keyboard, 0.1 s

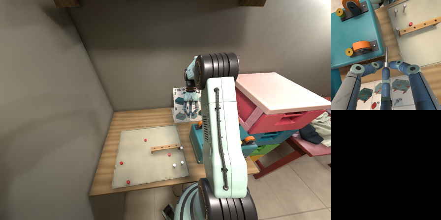R 171 533 524, 7 91 -40, -76 31 58, 8, tips 0 -16 146, 13 9 146, -4 2 140. Base. Camera 757, 0 69 72, 100 0 0

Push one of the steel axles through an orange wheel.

> d18 f6 w4 k4 q4 j3 x8
